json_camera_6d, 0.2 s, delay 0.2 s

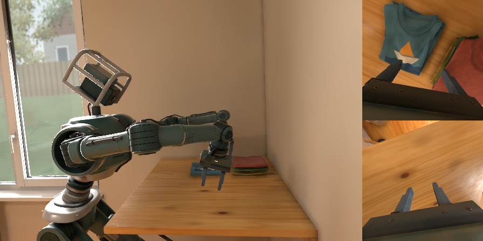R 112 236 996, -13 95 30, -96 -20 21, 50. L 214 180 1481, -8 99 8, 100 8 4, 100. Base. Camera 451, -6 -99 -11
{"right": {"position": [0.112, 0.236, 0.996], "rotation": [-0.254, 0.255, -0.933, -0.958, -0.201, 0.206], "gripper": 0.050}, "left": {"position": [0.214, 0.180, 1.481], "rotation": [-0.037, -0.088, 0.995, 0.996, 0.080, 0.045], "gripper": 0.100}, "base": [0.000, 0.000, 0.000]}

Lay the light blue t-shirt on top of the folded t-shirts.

{"right": {"position": [0.112, 0.235, 0.996], "rotation": [-0.252, 0.255, -0.933, -0.958, -0.201, 0.204], "gripper": 0.050}, "left": {"position": [0.211, 0.185, 1.442], "rotation": [-0.022, -0.090, 0.996, 0.996, 0.081, 0.030], "gripper": 0.100}, "base": [0.002, 0.029, 0.014]}
